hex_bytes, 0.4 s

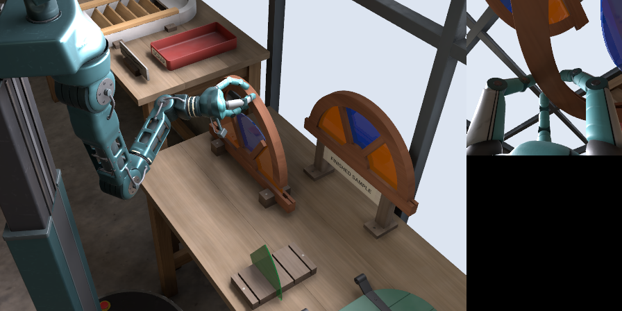R 38 969 1332, 88 8 47, -46 37 80, 40, tips 0 -23 149, 33 19 152, -21 12 150. Base. Camera 1329, 0 67 74, 100 1 0

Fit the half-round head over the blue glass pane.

80A8FE86F77A7AF6E0D4A800800800800800800800800800800800800
